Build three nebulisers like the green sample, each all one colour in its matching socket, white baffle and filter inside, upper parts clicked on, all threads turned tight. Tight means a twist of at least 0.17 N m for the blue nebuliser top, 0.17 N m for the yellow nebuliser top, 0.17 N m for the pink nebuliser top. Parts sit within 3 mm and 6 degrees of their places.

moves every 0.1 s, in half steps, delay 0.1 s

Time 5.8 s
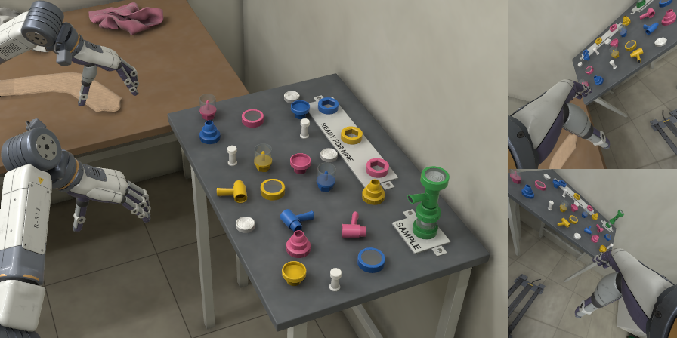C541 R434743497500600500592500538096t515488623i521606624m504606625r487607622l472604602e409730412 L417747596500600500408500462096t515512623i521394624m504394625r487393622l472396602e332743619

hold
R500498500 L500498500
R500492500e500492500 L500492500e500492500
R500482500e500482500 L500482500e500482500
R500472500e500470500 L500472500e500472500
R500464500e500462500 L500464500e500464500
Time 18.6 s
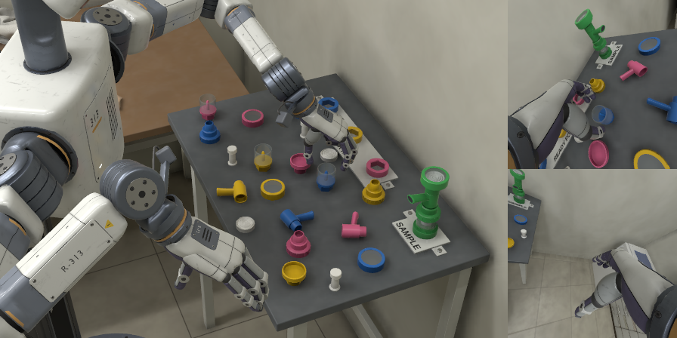C541 R487715433500600500599500487096t515488623i521606624m504606625r487607622l472604602e405697385 L537777573500600500402500518055t515488624i524418626m506418625r490460566l478461560e473714649

L500536500t500496500i500505500m500505500e502510497
L498524499t500496500i500505500m500505500e504500498
Lt500496500i500506500m500505500e504496498
Lt500496500i500506500m500505500
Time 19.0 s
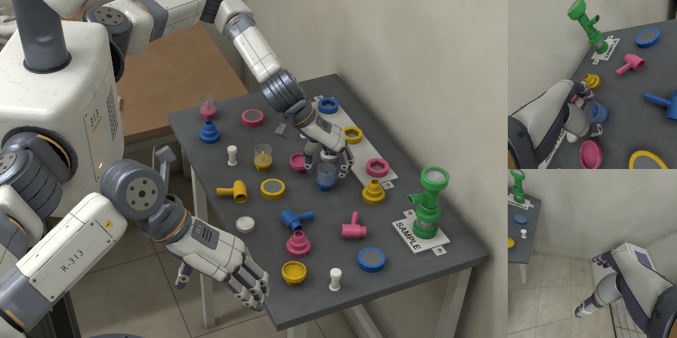C541 R487715433500600500599500487096t515488623i521606624m504606625r487607622l472604602e405697384 L537783573500600500402500518044t515483624i524424626m506424625r490460566l478461560e473714649

L500498500t500496500i500506500m500505500
L502488501t500496500i500506500m500505500
L501474505t500499500i500501500m500501500
L504458530500496500500t500493499i500503499m500502499r500500499l501500499
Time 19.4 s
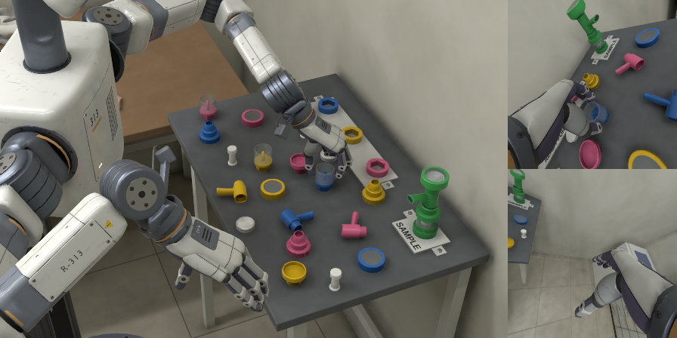C541 R487715433500600500599500487096t515488623i521606624m504606625r487607622l472604602e405697384 L537781574500600500402500518037t515482625i524430626m506429626r490460566l478461560e473713649

L504452558500492500500t501487497i499505498m500504498r500500497l501500497
L507458589500484500500t501484497i499507498m500506498
L507472605500480500500t501486497r500500497l501500497
R500500500 L509482613500476500500t501486498i499509499m500508498r500500497l501500497
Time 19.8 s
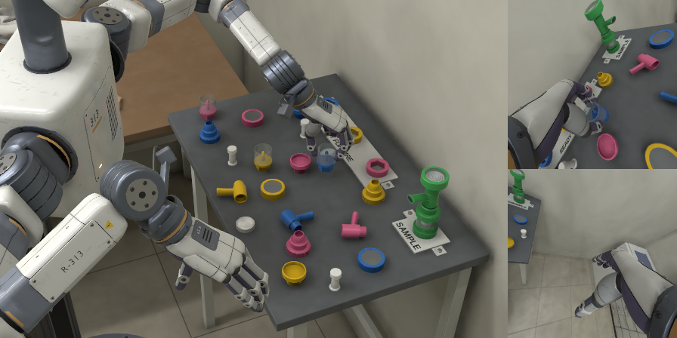C541 R487715433500600500599500487096t515488623i521606624m504606625r487607622l472604602e405697385 L538773586500600500401500510035t515479624i524429625m506428625r490460564l479461557e463709656

L511488614500476500500r500500497
L510490612500476500500t501486497r500500497l500500498
L511490614500476500500t501485497m500507498r500500497l500500498
L508492615500476500500
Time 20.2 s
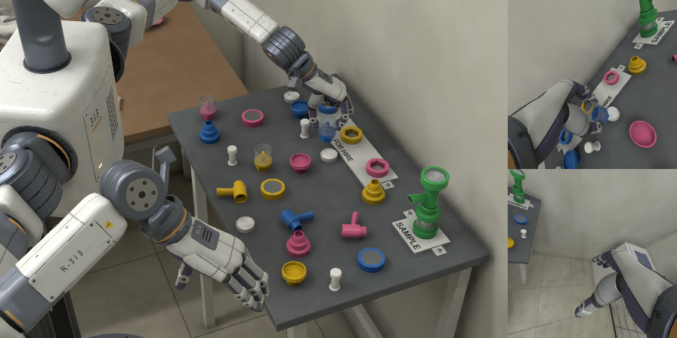C541 R487715433500600500599500487096t515488623i521606624m504606625r487607622l472604602e405697385 L540771608500600500400500494035t515480624i524430626m506429625r490460560l479461554e452706661

L510490616500476500500i499507498r500499497l500499498
L511492614500476500500
L510496612500476500500
L509510604501480498500
